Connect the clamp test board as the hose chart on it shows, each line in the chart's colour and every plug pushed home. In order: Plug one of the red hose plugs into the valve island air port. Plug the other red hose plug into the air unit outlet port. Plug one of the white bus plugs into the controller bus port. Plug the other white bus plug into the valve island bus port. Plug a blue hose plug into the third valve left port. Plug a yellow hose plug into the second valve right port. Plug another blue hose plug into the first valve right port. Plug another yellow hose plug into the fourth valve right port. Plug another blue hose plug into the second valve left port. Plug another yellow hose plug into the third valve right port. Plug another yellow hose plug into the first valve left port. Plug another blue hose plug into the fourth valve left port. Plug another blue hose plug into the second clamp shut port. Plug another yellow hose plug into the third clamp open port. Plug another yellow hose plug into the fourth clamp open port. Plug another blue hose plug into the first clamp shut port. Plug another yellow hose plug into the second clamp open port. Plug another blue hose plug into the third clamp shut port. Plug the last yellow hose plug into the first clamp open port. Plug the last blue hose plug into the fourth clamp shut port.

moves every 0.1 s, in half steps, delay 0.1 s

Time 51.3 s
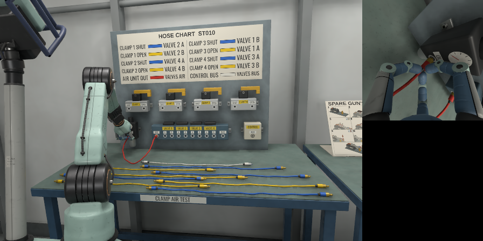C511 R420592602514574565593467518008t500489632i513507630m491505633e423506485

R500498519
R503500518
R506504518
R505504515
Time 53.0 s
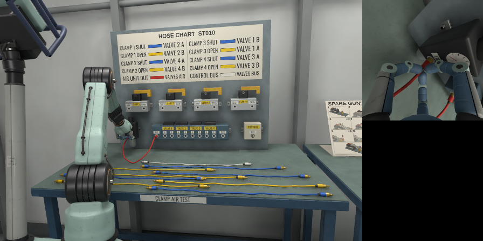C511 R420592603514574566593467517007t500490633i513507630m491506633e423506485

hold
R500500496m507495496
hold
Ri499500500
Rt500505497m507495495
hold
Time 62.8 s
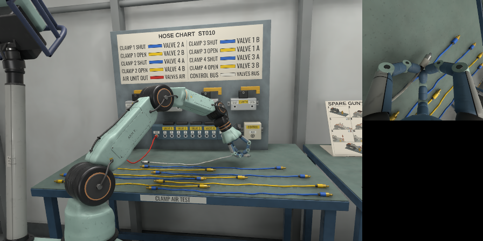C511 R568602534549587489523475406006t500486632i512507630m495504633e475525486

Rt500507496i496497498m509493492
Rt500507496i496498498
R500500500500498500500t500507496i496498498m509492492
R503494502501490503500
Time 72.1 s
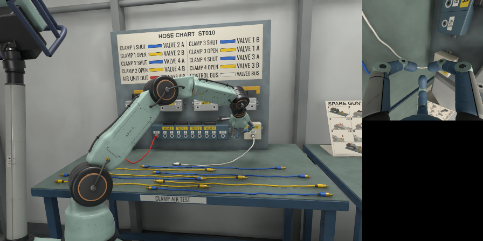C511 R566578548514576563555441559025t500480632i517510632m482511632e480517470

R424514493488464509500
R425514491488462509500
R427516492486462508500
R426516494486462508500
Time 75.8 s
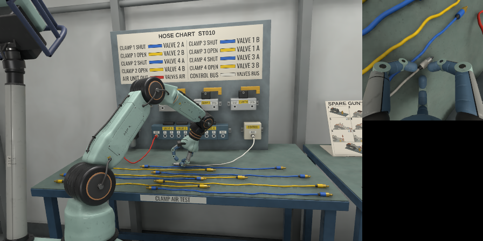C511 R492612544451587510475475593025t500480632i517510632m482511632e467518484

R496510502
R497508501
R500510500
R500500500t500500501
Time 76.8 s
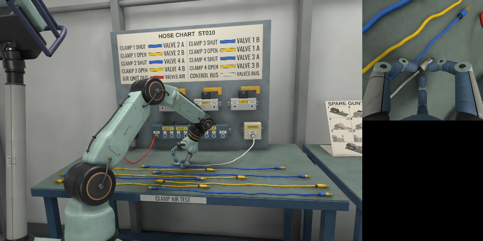C511 R492613544451587509474475593023t500480632i517510632m483510633e467518485

R500512500
R499512502t500504500i496498500m505497499
R499512502t500503501i496497500m505497499
Rt500503501
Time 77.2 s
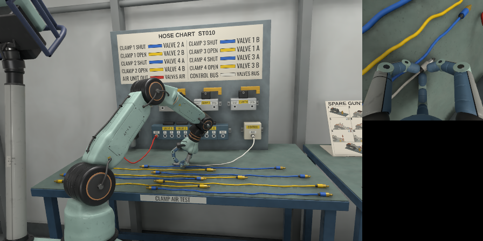C511 R492614544451587510474475593015t500485632i515509632m488507633e468519485

R499514502t500503501m504498500
Rt500503501m504498500
R499514502t500498500m500501500
Rt500498500m499500499
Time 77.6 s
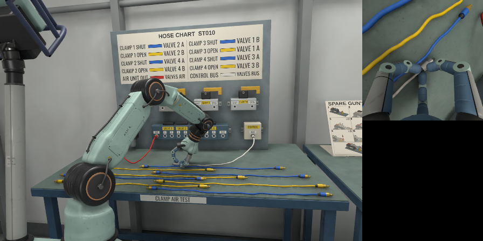C511 R492614544451587510474475593011t500488632i516508632m491505633e468519485

Rt500502499i496499499m504498498
Rt500506497i491497495m509494494
Rt500510495i486494492m513492490
Rt500510494i486493492m514491489
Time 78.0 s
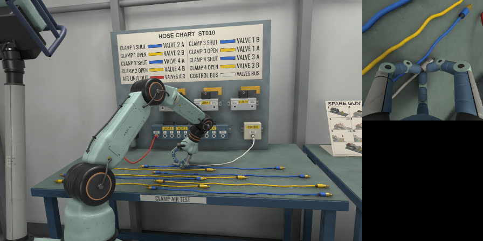C511 R492614544451587510474475593009t500488632i515507630m492506632e468519485

Ri490495495m513491489
Ri495497499
R499506502m512490490
R499498502
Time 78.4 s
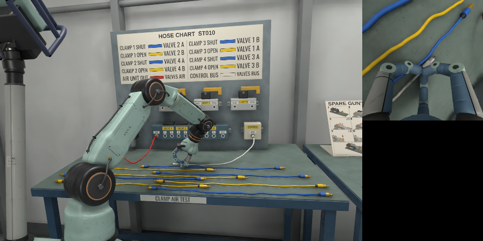C511 R492615544451587509474475593001t500490630i507503626m494507632e468519485

R499486502
R499472502t500509495i495498498
R503460499t500508496i496499499m511490491
R508452498t500507497i498500500m509491492
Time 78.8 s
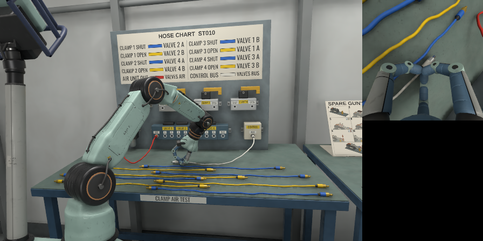C511 R492610544451587510474475593001t500491631i507503627m494507633e467518485

R513450499t500507496i497500499
R508468498i497499499m510491491
hold
R500500500
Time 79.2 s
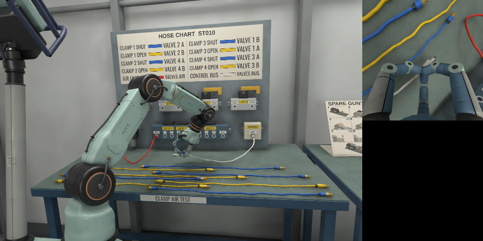C511 R494602544451587510474475593001t500491632i507503628m494507634e466515482

hold
hold
R497502508
R492506521
R484512537
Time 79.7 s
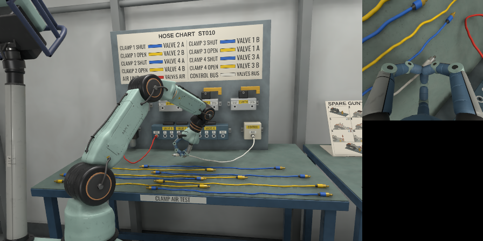C511 R494602544451587510474475593001t500491632i507503628m494507634e466516483

R478516550
R479520548
R485524535
R491528518
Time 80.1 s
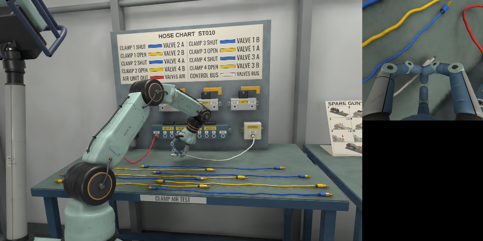C511 R490605554451587509474475593001t500491632i507503628m494507634e466520488

R496530507
R499528502
R500522500t500508495
R501512498t500506496i498500499m508492492
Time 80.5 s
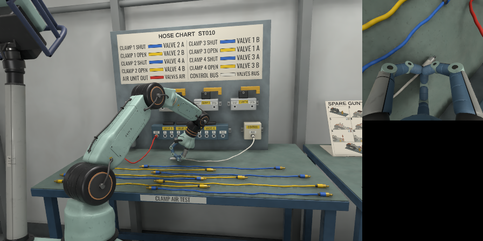C511 R489612556451587509474475593001t500491632i507503628m494507634e467523490

R501504498t500498499i503503502m500497496
Rt500491501i509506504m491502499
Rt500489501i510507504m489503499
Rt500490500i509506503m489504500
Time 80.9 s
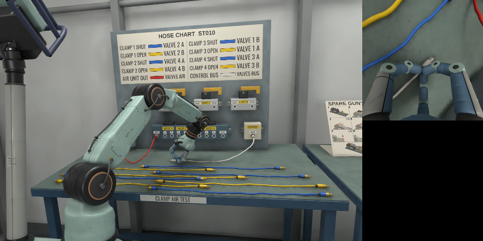C511 R489613556451587510474475593005t500488632i509505629m492506632e467524491

Rt500496500i504503502m494502501
hold
hold
R500498500
R500492500
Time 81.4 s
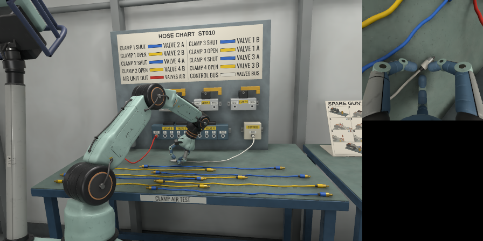C511 R489613556451587510474475593024t500480633i517510633m482510633e467524491

R502486501
R503480499
R508480498
R514486497
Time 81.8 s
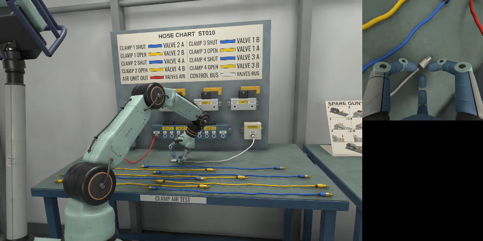C511 R489611556451587510474475593024t500480633i517510633m482510633e467523490

R515492498
R513496499
R507496500
R504498500
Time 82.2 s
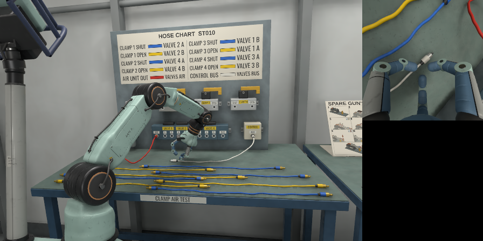C511 R492608556451587510474475593024t500480633i517510633m482510633e468523490

hold
hold
hold
R498502499
R496504500500498500500
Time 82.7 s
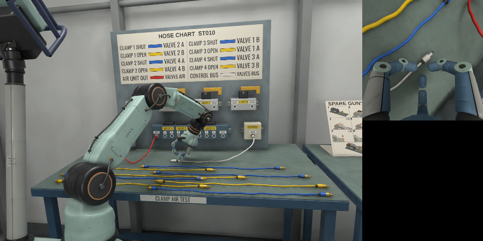C511 R493608556451587510474475593024t500480633i517510633m482510633e469524490

R492508502
R492510502499496502500
R492508502
R493508503500498500500
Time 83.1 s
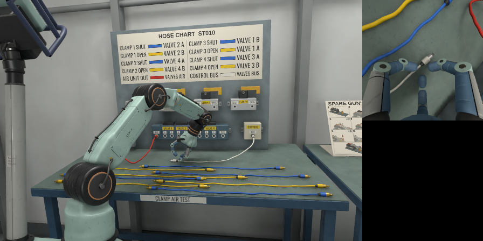C511 R491610556450586508472475593024t500480633i517510633m482510633e468524490

R493508500500496500500
R493508500500496500500
R492510502
R494510501500498500500
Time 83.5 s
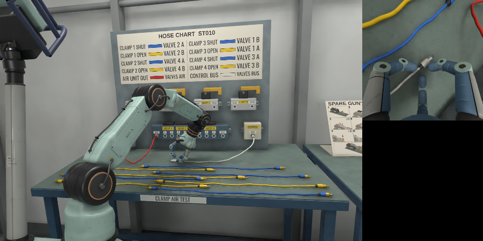C511 R490611556450586507470475592024t500480633i517510633m482510633e468525491

R497510501
R499510502500498500500
R500508500
R500508500
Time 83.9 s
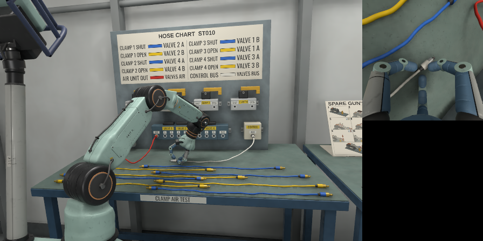C511 R489614556450586506469475592024t500480633i517510633m482510633e468526492

R500508500
R500500500
Ri500499500
hold
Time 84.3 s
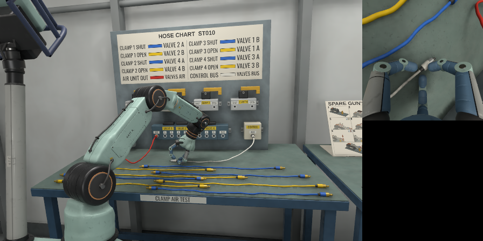C511 R489614556450586506469475592024t500480633i517510633m483510633e468526492

hold
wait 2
R500506500t500505500i495498500m505497500
R500510500
R500512500t500505500
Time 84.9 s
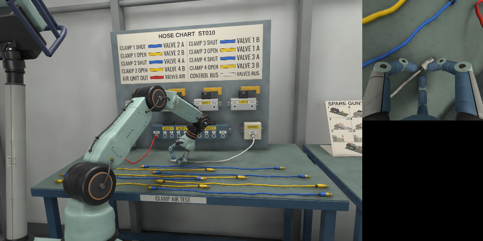C511 R489614556450586507469475592023t500481633i518510633m483510633e468526492

R500514500t500504500i499500500m505497500
R500516500t500504500m505497500
R500516500t500504500i499500500m505497500
Rt500504500i500500501m505497500
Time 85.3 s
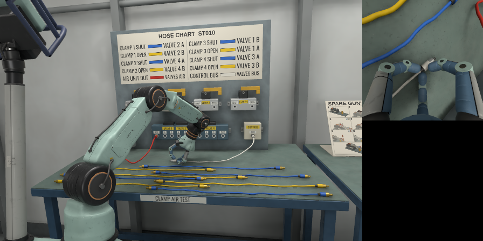C511 R489614556450586507469475592014t500487633i518511632m490506633e468526492

Rt500501499i498498500m503498498
R499514502t500503498i495496498m505497496
R499512502i494496498
R499502502
R499490502
R500474500
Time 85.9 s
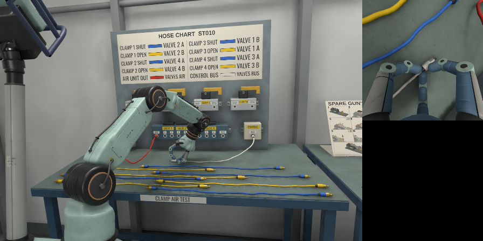C511 R489614556450586506469475592011t500489632i517510631m492505633e468526492

R503462499
R508452498t500503498m505496497
R513450499
R507468500
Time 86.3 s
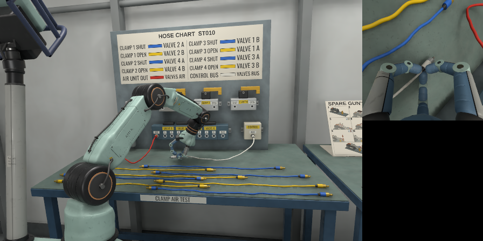C511 R490607556450587507469475592007t500489632i513507630m492505632e467524490

hold
R500500500i499500500
hold
hold
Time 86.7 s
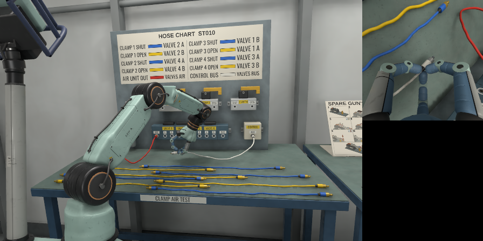C511 R491603556450586506469475592007t500489632i513507630m493505633e467523490

R506492501502508501500
R514482504503516502500
R524472503503526502500
R528466504503534502500
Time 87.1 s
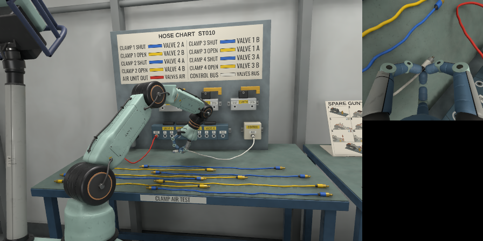C511 R493600557450586512477474594007t500489632i512507630m493505633e468522489

R530462505505536503500
R533464504505536503500
R537468502505536503500
R540472499505536503500
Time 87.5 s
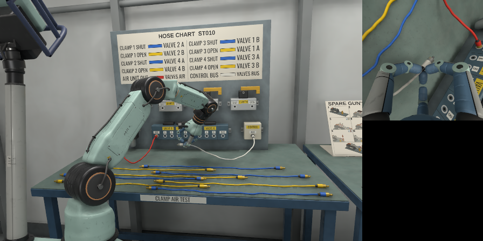C511 R500592558454584528504470595007t500489632i512507630m493505633e468517483

R543476496505536503500
R543482491503536502500
R545488488503536502500
R546490486505536503500
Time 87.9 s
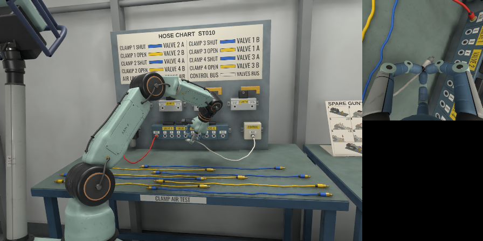C511 R509588557462582542530468590007t500489632i512507630m493505633e468514479

R547494485505536503500
R545496485503536502500
R546494486503538502500
R546494486505536503500
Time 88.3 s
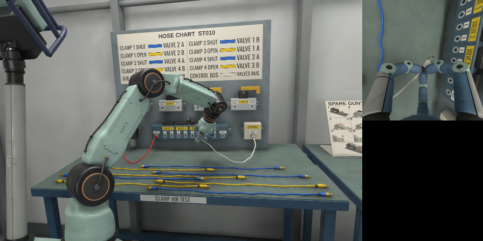C511 R520586554473580554554466577007t500489632i512507630m493505633e468511474

R546496484505536503500
R545496485503536502500
R545496488503536502500
R546498491503536502500
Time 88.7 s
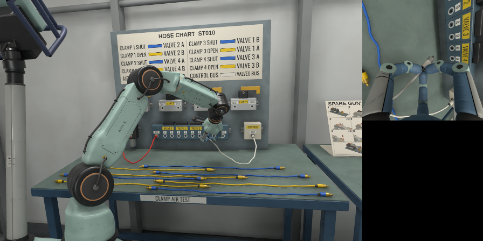C511 R530585551488578562574465558007t500489632i512507630m493505633e468508471

R545502500505536503500
R544506509505536503500
R541510518503536502500
R536514529503534502500t500504498
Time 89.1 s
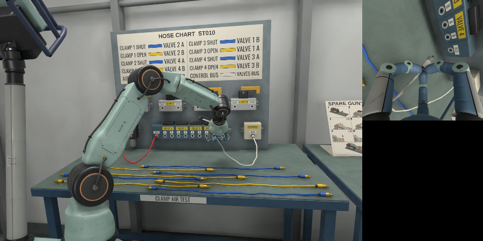C511 R541586551503575566587466535007t500489632i512507630m493505633e468508470

R532520546503526502500
R533522556503516499500
R527522555501508498500
R517516544m505495496
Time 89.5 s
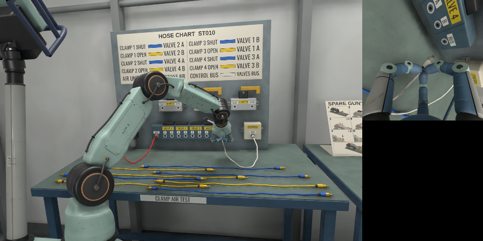C511 R549590561513574566592467519006t500490632i512507630m493506633e471513475

R507510538
R504508531
R504506524
R502504515
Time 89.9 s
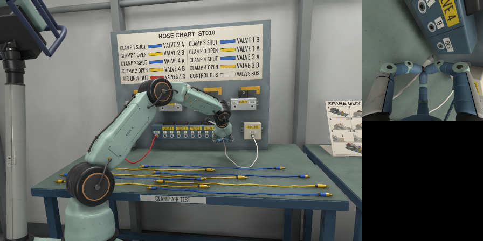C511 R551592569514574565592466518006t500490633i512507630m493506633e475519479

R501500510
hold
hold
hold
R499502502500502500500
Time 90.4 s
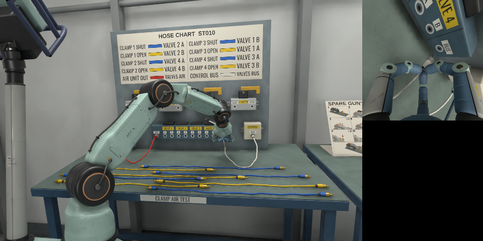C511 R551593571514574566592466518006t500490633i512507630m493506633e476521480

R500502507
R500500512500502500500
R500500512500502500500
R500500512500504500500
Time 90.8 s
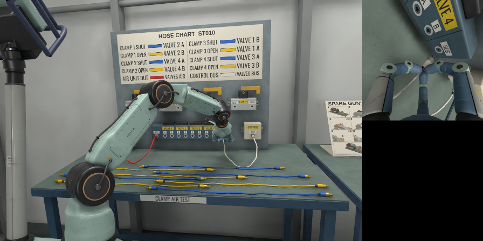C511 R551593572515574565593466517006t500490633i512507630m493506633e476521481

R500500512
R498500511500502500500
R498500511500502500500
R500500512500502500500
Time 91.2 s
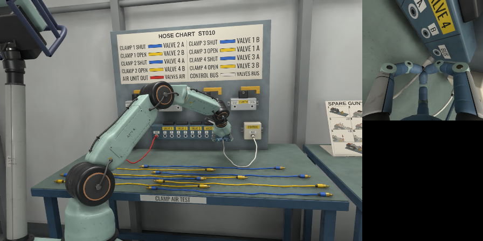C511 R551593575516574565593466515006t500490633i512507630m493506633e476522482

R501500513500502500500
R501500510500502500500
R501500510
R501498510
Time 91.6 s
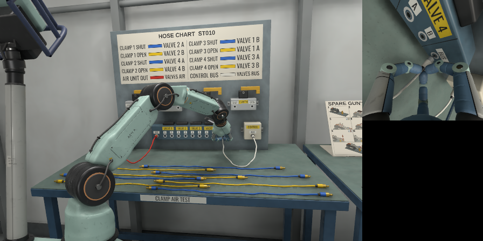C511 R552593577517574565593466514006t500490633i512507630m493506633e476523483

R501496510
R500496512i500500501
R500498514
R501500517
